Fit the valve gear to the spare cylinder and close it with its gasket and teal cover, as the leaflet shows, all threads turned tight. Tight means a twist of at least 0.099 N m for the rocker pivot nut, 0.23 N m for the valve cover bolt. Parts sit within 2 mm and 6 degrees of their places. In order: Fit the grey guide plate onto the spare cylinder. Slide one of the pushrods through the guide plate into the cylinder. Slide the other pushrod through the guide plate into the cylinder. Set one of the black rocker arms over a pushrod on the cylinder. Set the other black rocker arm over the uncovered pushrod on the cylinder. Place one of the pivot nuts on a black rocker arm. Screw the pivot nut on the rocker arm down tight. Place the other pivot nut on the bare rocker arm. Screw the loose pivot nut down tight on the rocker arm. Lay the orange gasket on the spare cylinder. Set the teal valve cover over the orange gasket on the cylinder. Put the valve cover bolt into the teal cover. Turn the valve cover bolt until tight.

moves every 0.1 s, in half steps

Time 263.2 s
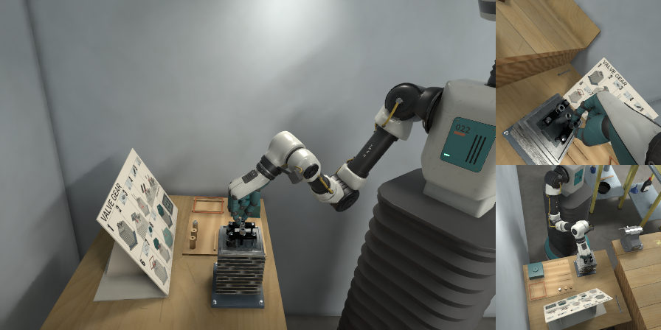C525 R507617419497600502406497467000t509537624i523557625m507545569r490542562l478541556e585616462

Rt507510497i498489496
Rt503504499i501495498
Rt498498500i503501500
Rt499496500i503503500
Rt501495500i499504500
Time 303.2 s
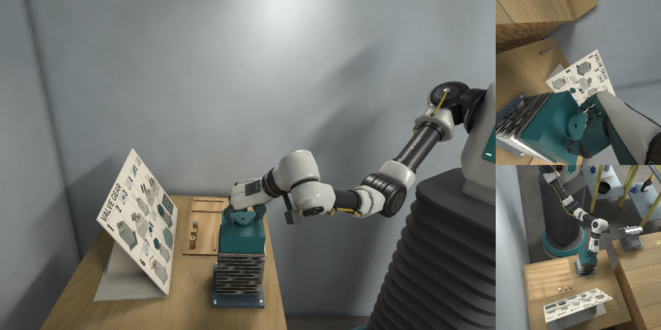C525 R507612412497590543400499494036t515512625i516581625m506544568r491540559l478541553e600596427

Ri499501500m500500506r500499504l501497504
Rt500501500m500500505r500500503l501498505
Rr500500502
Rr500500502
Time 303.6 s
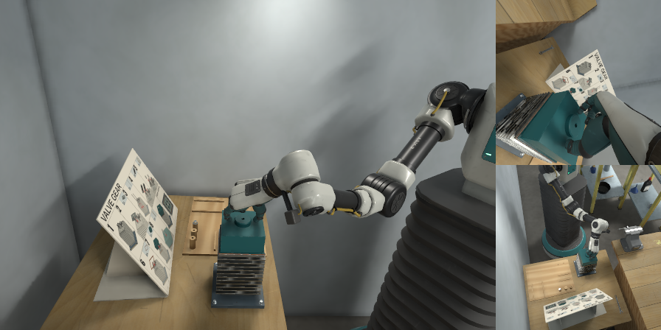C525 R507612413497590543400499494035t515512625i515581625m506543574r491540563l479539558e600596427

Rr500500502l500500502
Rr500500502
hold
R504496499
R506496498
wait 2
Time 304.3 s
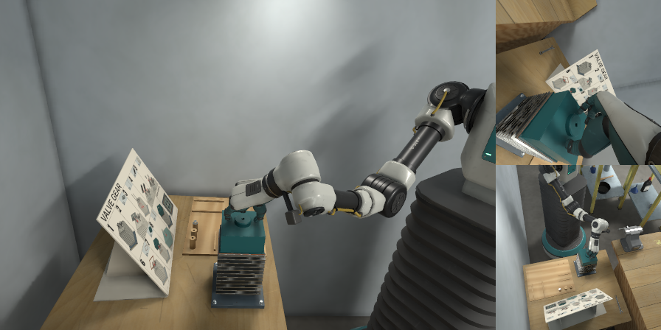C525 R508613412497590543400499494035t515512625i515581625m506543574r491540565l479539560e600596427

hold
R503480497
R502466495
R500454496498500501500
R499454498496502500500
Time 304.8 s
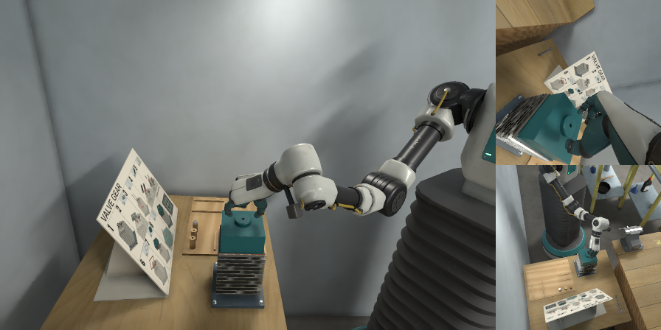C525 R508607412497590543400499494035t515512625i515581625m506543574r491540565l479539560e599594425

R493454511487504500500
R490462525478504500500
R485470540472506500500
R483476545472506500500
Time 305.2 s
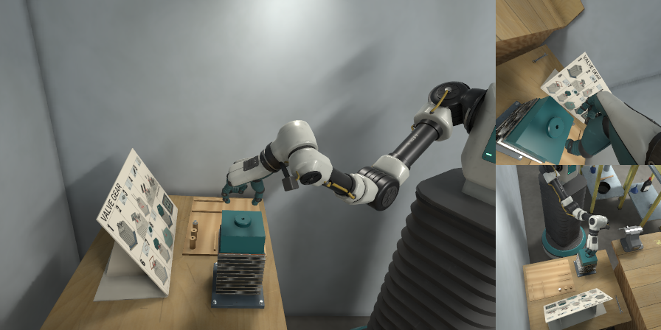C525 R505600416498595530400499497035t515512625i515581625m506543574r491540565l479539560e594592430

R490484529482504498500
hold
hold
hold
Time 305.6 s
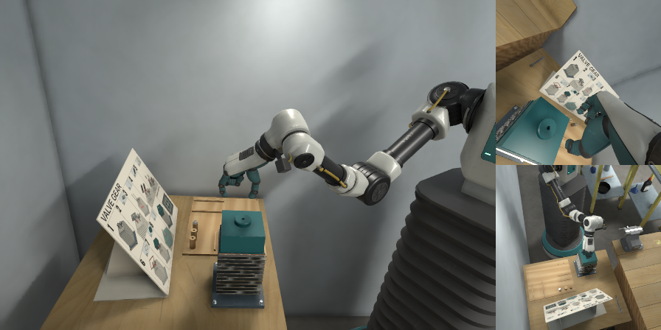C525 R503599419499598522400500499035t515512625i515581625m506543574r491540565l479539560e591592434

hold
hold
hold
R503498501
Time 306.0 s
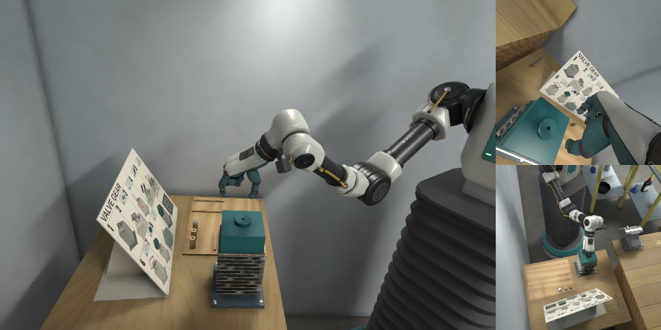C525 R503599419499597522400500499035t515512625i515581625m506543574r491540565l479539560e591592434

hold
hold
hold
B502496502
B508486509
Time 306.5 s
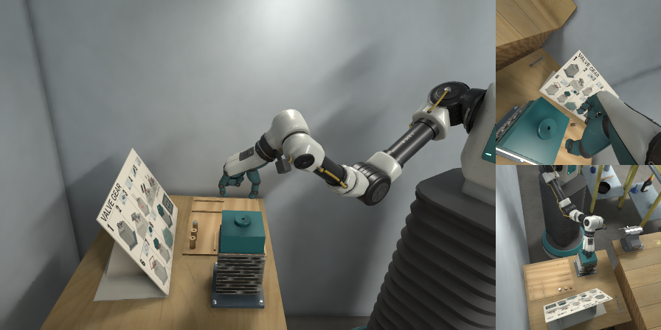C525 R503598419499597523400500499035t515512625i515581625m506543574r491540565l479539560e590592434

R499498503 B517473518
B523462524
B526458527
B523462524
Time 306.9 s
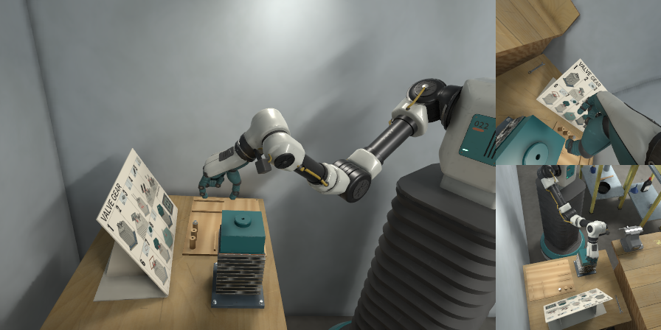C525 R488599415498597522400500492035t515512625i515581625m506543574r491540565l479539560e574592436

B517473518
B508487509
hold
hold
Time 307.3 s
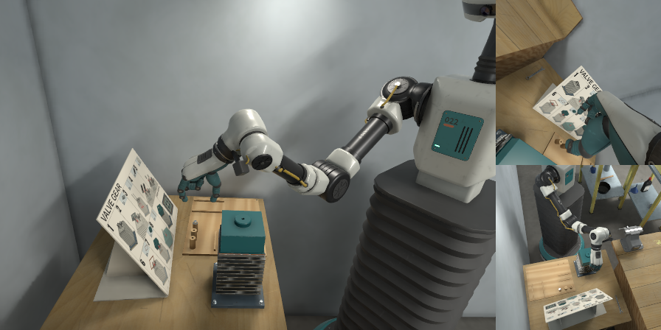C525 R480599412497597522401500489035t515512625i515581625m506543574r491540565l479539560e567592435

hold
hold
hold
hold
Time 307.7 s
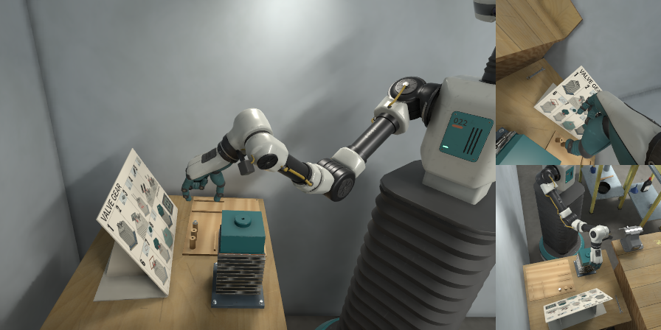C525 R481599412497597522401500489035t515512625i515581625m506543574r491540565l479539560e567592436

hold
hold
hold
hold
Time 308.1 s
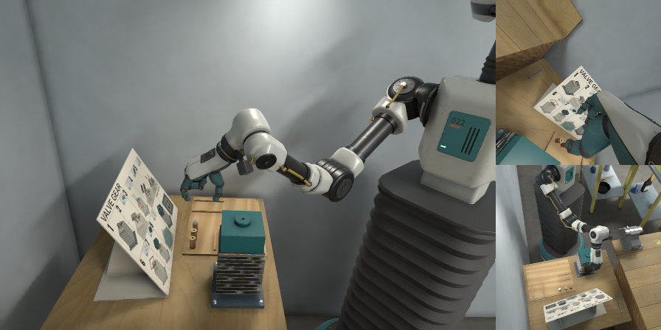C525 R481599412497597522401500489035t515512625i515581625m506543574r491540565l479539560e567592436

R493526533496500500500t500509500i500490500
R486554565493502498500t500512500i500488500
R484568583491502499500t500511500i500488500
R485564580492502501500t500510500i500494500
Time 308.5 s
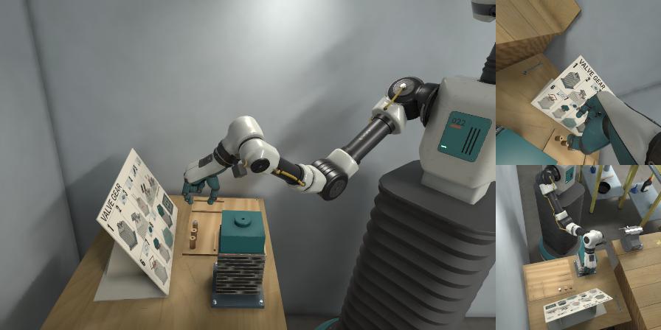C525 R478608423498598518401500490019t515523625i515570626m506543574r491540565l479539560e566598448

R486564578492502501500t500503500i500494500
R488564575491502499500t500504500
R486564576491502499500t501505499i501493499l500500499
R486564578491502499500t501515496i502485495m500500498r499500498l500500498
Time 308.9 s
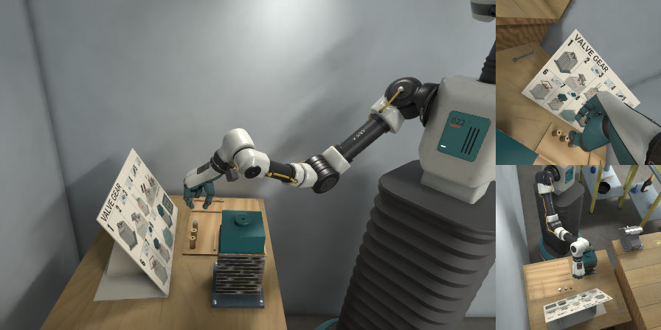C525 R474623439499599512400500491010t515529625i515564626m506543574r491540565l479539560e567603468

R486564578491502499500t500501500i500501500m500500501r499500501l501500500
R485566578492502501500i499505501m500500501r500500501l500500501
R485566578492502501500l500500501
R486564576491500499500
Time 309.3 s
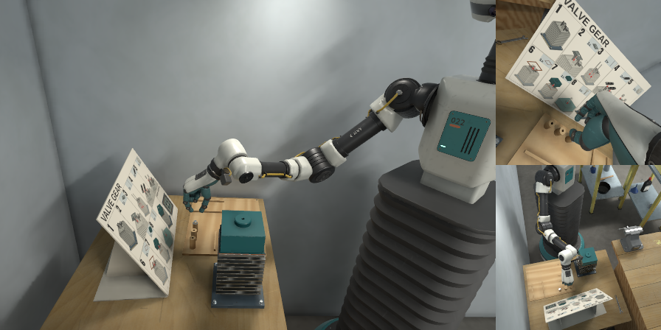C525 R471638456500600506400500492008t515530624i515563625m506543574r490540566l478539560e569603485

R486564576491502499500
R487560573492502501500
R494536547
hold
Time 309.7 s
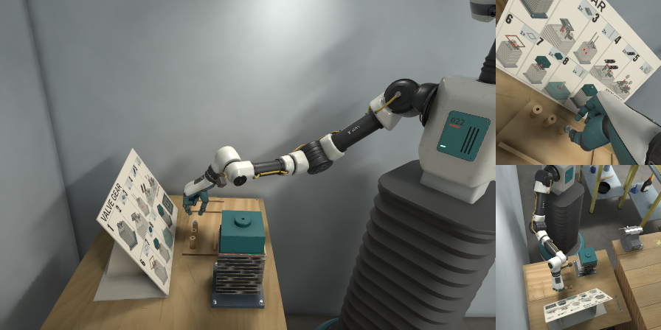C525 R467650470500600500400500493009t515530624i515563625m506543574r490540566l478539560e569601494

R502496499
hold
hold
hold
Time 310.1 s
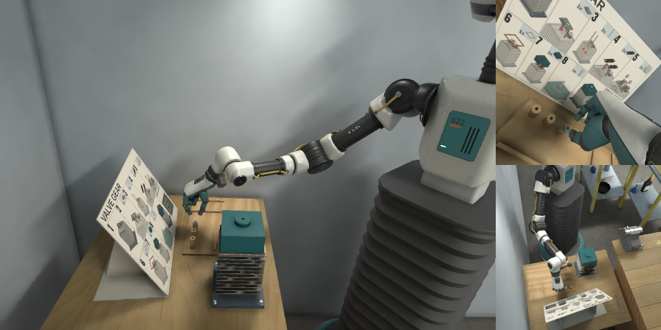C525 R467650470500600501400500493009t515530624i515563625m506543574r490540566l478539560e569601494

hold
R503496497
R502496495
hold
hold
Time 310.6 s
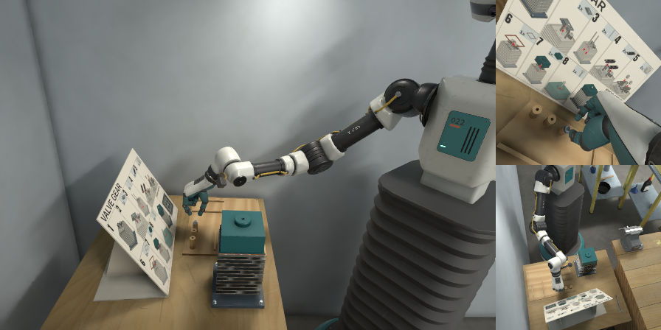C525 R467650469500600501400500493009t515530624i515563625m506543574r490540566l478539560e569601494

hold
R503514503498500501500
R504530505
R505532502
R502522499
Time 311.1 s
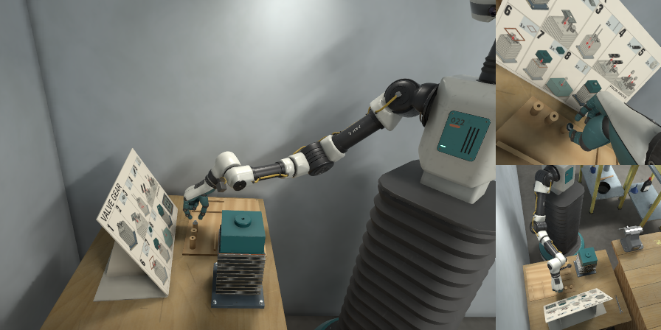C525 R468655470500600500400500493009t515530624i515563625m506543574r490540566l478539560e570602493

R502516499
R504512499
R504504499
R503500501
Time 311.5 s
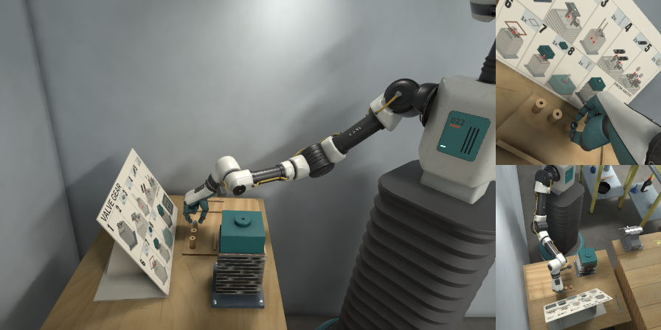C525 R468659469500600500400500493009t515530624i515563625m506543574r490540566l478539560e570603491

hold
R502496499t500506500i500496500
hold
Rt500506500i500496500
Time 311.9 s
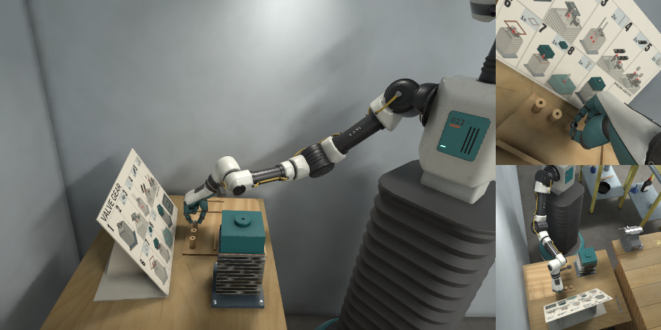C525 R468659470500600500400500493003t515534625i515561625m506543574r490540566l478539560e570603491

Rt500505500i500496500
Rt500501500i500499500
Rt501507497i501494498m500500499r500500499l500500499
Rt501508497i501493497m500500497r500500497l501500497
